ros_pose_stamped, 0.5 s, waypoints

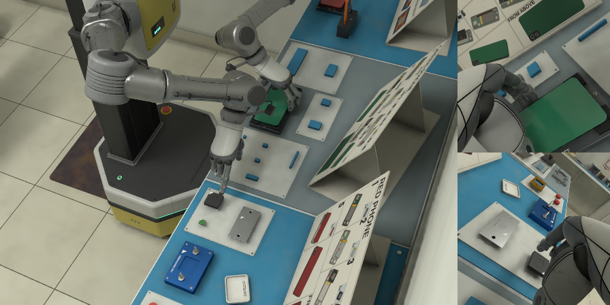R 563 -419 60, 2 -6 -100, 1 -100 6, 73, tips 9 -10 133, 16 112 134, 7 47 80, -11 43 71. L 563 -110 28, 0 1 -100, -100 -2 0, 80, tips 11 -3 133, 26 -99 135, 7 -99 135, -11 -43 71. Camera 1024 -1226 1292, -31 55 -78, 91 42 -7
right_pose: {position: {x: 0.5634, y: -0.4189, z: 0.0597}, orientation: {x: 1.000, y: 0.003, z: 0.009, w: 0.028}}
right_gripper: {position: 0.0731}
right_thumb: {thumb_x: 0.0088, thumb_y: -0.0098, thumb_z: 0.1328}
right_index: {index_x: 0.0160, index_y: 0.1120, index_z: 0.1343}
right_middle: {middle_x: 0.0071, middle_y: 0.0468, middle_z: 0.0801}
right_ring: {ring_x: -0.0109, ring_y: 0.0435, ring_z: 0.0712}
left_pose: {position: {x: 0.5626, y: -0.1098, z: 0.0277}, orientation: {x: -0.713, y: 0.701, z: 0.003, w: 0.003}}
left_gripper: {position: 0.0799}
left_thumb: {thumb_x: 0.0109, thumb_y: -0.0031, thumb_z: 0.1334}
left_index: {index_x: 0.0260, index_y: -0.0991, index_z: 0.1351}
left_middle: {middle_x: 0.0071, middle_y: -0.0992, middle_z: 0.1353}
left_ring: {ring_x: -0.0107, ring_y: -0.0432, ring_z: 0.0710}

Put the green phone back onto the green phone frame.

right_pose: {position: {x: 0.5635, y: -0.4191, z: 0.0596}, orientation: {x: 1.000, y: 0.003, z: 0.009, w: 0.029}}
right_thumb: {thumb_x: 0.0090, thumb_y: -0.0092, thumb_z: 0.1330}
right_index: {index_x: 0.0159, index_y: 0.1120, index_z: 0.1343}
right_middle: {middle_x: 0.0071, middle_y: 0.0468, middle_z: 0.0802}
right_ring: {ring_x: -0.0109, ring_y: 0.0435, ring_z: 0.0711}
left_pose: {position: {x: 0.5630, y: -0.1096, z: 0.0394}, orientation: {x: -0.713, y: 0.701, z: 0.003, w: 0.003}}
left_gripper: {position: 0.0798}
left_thumb: {thumb_x: 0.0107, thumb_y: -0.0033, thumb_z: 0.1334}
left_index: {index_x: 0.0260, index_y: -0.0988, index_z: 0.1350}
left_middle: {middle_x: 0.0071, middle_y: -0.0990, middle_z: 0.1353}
left_ring: {ring_x: -0.0107, ring_y: -0.0433, ring_z: 0.0711}
